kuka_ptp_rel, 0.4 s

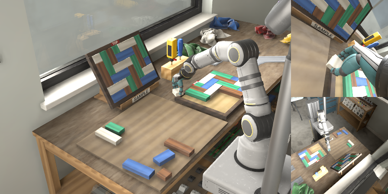R joints 30 24 10 102 -25 18 26, 542 -189 90, 1 -2 -100, 89 -46 1, 36, tips 13 15 105, 18 64 105, 3 64 105. Torso joints 482. Base. Camera -294 1040 959, 55 -65 -52, -78 -63 -3

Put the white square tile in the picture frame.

PTP_REL {A1 24.97, A2 11.75, A3 23.05, A4 -8.43, A5 7.40, A6 6.45, A7 -35.26}
GRIP(21.5)
